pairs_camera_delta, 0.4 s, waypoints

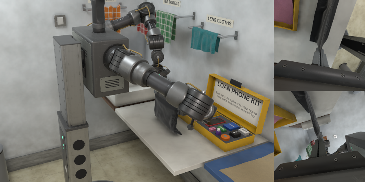R 215 76 1547, -44 -13 89, -90 12 -42, 2. L 114 1 1744, -1 96 29, -90 12 -43, 2. Base. Camera 1648, 1 -92 -39

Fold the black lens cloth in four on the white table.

R: position x=-30 y=+44 z=-3 rotation rx=-3.1 ry=-0.5 rz=+0.2 grip=-2 | L: position x=-30 y=+44 z=-3 rotation rx=-0.2 ry=-0.8 rz=+1.8 grip=-2 | base forward=+0 left=+0 turn_left=+0.0
